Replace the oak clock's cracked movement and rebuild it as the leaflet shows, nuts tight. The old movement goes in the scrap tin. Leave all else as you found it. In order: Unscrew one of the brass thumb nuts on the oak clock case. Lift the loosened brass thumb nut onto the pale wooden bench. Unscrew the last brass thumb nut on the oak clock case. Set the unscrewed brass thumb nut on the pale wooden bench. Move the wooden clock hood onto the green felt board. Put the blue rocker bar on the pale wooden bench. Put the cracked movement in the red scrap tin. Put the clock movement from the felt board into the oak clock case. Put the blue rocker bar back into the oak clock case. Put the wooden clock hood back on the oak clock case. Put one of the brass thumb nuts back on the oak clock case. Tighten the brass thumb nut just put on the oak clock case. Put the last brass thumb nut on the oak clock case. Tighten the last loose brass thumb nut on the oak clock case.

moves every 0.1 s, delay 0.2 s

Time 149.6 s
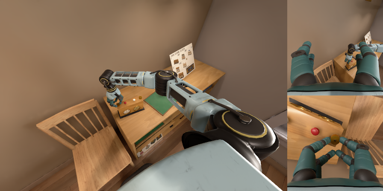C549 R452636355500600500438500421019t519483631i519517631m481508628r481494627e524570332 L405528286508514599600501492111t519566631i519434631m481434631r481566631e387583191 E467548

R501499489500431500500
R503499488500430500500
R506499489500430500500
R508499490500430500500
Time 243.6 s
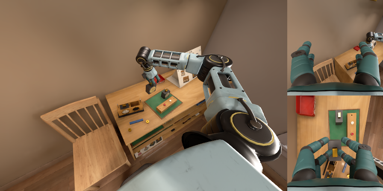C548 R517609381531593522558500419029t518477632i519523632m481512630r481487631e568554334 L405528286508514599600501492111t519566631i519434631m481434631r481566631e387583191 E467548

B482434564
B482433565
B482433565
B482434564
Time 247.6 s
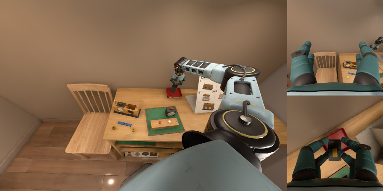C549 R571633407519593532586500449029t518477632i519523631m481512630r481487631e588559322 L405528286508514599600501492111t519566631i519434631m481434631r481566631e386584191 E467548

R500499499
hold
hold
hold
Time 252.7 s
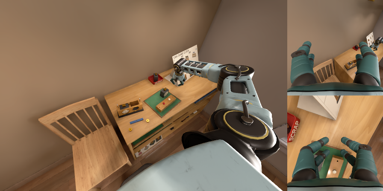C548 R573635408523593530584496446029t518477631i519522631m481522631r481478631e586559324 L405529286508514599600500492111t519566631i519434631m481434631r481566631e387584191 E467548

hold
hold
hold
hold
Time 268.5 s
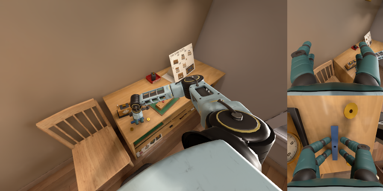C548 R488665338500600500539500408022t518482631i519520631m481518631r481482631e557577333 L405528286508514599600501492111t519566631i519434631m481434631r481566631e386584191 E467548

Rt500505500i500494500m500495500r500505500
Ri500494500m500500499r500500499
Rt500501500i500497499m500496499r500503499
Rt500504498i500492497m500491497r500509497
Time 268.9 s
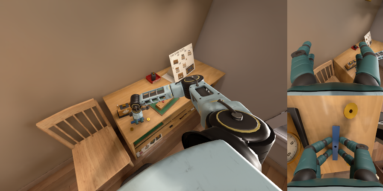C548 R488665338500600500539500408013t518487631i519517632m481515632r481486632e557577333 L405528286508514599600501492111t519566631i519434631m481434631r481566631e386584191 E467548

Rt500507497i500487495m500486495r500514495
Rt500507497m500487495r500513495
hold
Rm500488495
hold
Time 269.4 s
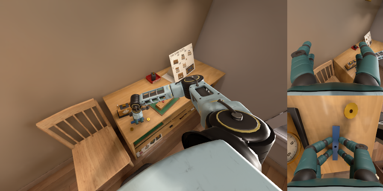C548 R488665338500600500539500408011t518488631i519515631m481514631r481487631e557577333 L405528286508514599600501492111t519566631i519434631m481434631r481566631e386584191 E467548

hold
R500489500
R500477501
R496462507
R492453513
R486450522500499500500
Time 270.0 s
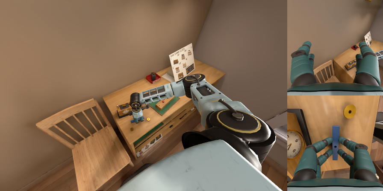C549 R488661338500600500539500408011t518488631i519515631m481514631r481487631e558575333 L405528286508514599600501492111t519566631i519434631m481434631r481566631e387584191 E467548

R480452530e484479508
R476456536e475482508
R474460539500499500500
R475468539
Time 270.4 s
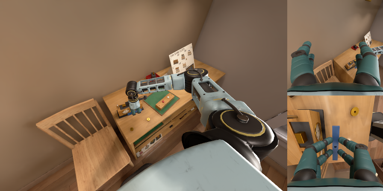C548 R483644346500600500540500408011t518488631i519515631m481514631r481487631e556569335 L405528286508514599600501492111t519566631i519434631m481434631r481566631e386584191 E467548

R477477535500499500500
R485493524
R492506512
R498511504
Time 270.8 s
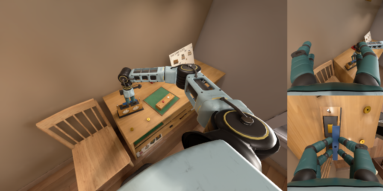C549 R475634359500600499541499409011t518488631i519515631m481514631r481487631e547565336 L405528286508514599600501492111t519566631i519434631m481434631r481566631e387584191 E467548

R501508501
R501504500
hold
R501500499
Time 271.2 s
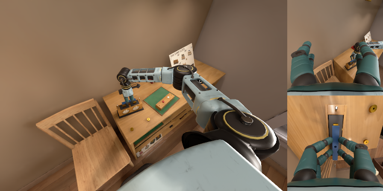C549 R473637361500600499541499409011t518488631i519515631m481514631r481487631e543566336 L405528286508514599600501492111t519566631i519434631m481434631r481566631e387584191 E467548

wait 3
R501502499
R502504499500499500500
R502506499
R501506499
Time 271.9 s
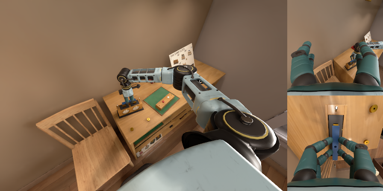C549 R473637361500600500541500409011t518488631i519515631m481514631r481487631e543566336 L405528286508514599600501492111t519566631i519434631m481434631r481566631e387584191 E467548

R501506499
R501506499
R501506500
R501506500
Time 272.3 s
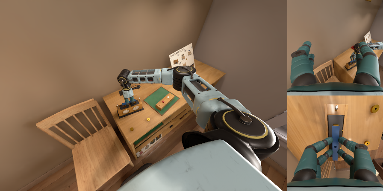C549 R473640361500600500542500409011t518488631i519515631m481514631r481487631e543567336 L405528286508514599600501492111t519566631i519434631m481434631r481566631e387584191 E467548

hold
R502502499
hold
hold
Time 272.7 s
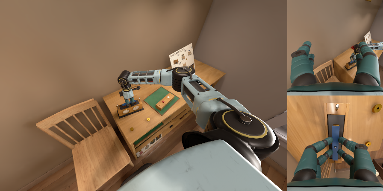C549 R473642361500600499542500409011t518488631i519515631m481514631r481487631e543568336 L405528286508514599600501492111t519566631i519434631m481434631r481566631e387584191 E467548

hold
Rt500503499i500494498m500494498r500506498
R501498499t500501500i500501500m500501500r500501500
R501497499t500498500i500502500m500502500r500498500
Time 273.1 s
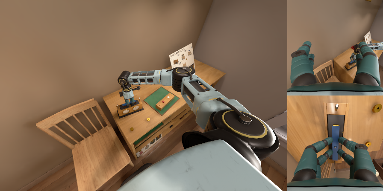C549 R473642361500600500542500409011t518488631i519515631m481514631r481487631e543568336 L405529286508514599600501492111t519566631i519434631m481434631r481566631e387584191 E467548

R501493500t500496500i500504500m500504500r500496500
R502483500t500488500i500510500m500510500r500489500
R506473500501500500500t500477500i500522500m500522500r500478500
R518467502507498500500t500472500i500526500m500527500r500473500
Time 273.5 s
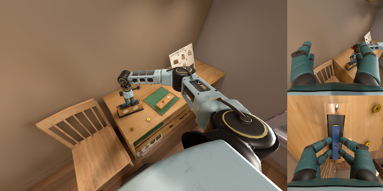C549 R473641361500600500542500409017t518485631i519518631m481517631r481484631e543568336 L405528286508514599600501492111t519566631i519434631m481434631r481566631e387584191 E467548

R533468506514495499500
R549481509521492498500t500489499i500511499r500487499
R560496512523490496500m500505499
R565507513522490494500
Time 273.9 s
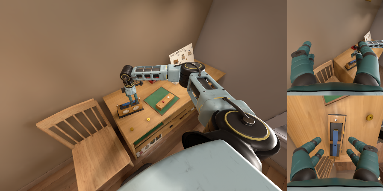C549 R480630363500599510545509411069t518457631i519542632m481542632r481459632e551563337 L405529286508514599600501492111t519566631i519434631m481434631r481566631e387584191 E467548

R566511513519491493500i500501500
R566512514514492492500
R566513515510493491500
R566513515504495489500
